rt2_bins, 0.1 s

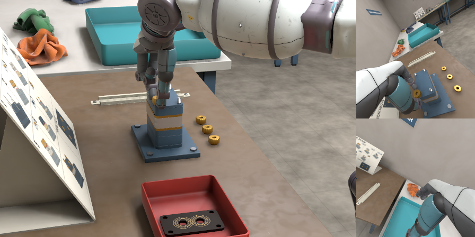R 545 -429 444, 0 0 -100, 100 0 0, 119, tips 21 -14 152, 30 130 154, 6 130 155. L 727 203 133, -1 1 -100, -27 96 1, 16, tips 21 -32 153, 23 -84 155, 9 -55 92. Camera 837 1342 585, -12 -91 -40, -99 13 1

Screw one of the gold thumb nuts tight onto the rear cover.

0 128 128 128 128 128 128 0 128 128 128 128 128 128 128 128 128 128 129 128 129 127 157 219 128 128 128 128 128 128 128 128 128
